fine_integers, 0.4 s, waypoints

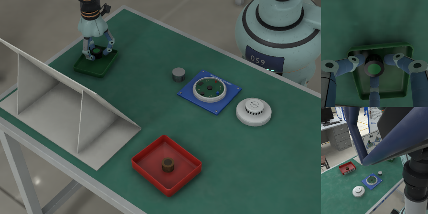R 401 -456 24, 0 1 -100, 45 89 1, 39, tips 0 -28 147, 24 14 146, -23 14 146. Base. Camera 1457 449 1172, -59 -37 -72, -51 86 -3
40062,-45559,2411,-7335,-30489,-115,3872,0,-2781,14652,2362,1385,14629,-2322,1356,14634,0,0,0

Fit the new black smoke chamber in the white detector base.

40064,-45561,2342,-7336,-30493,-105,1533,0,-1954,14557,1566,880,14547,-1513,849,14551,33,-7,0
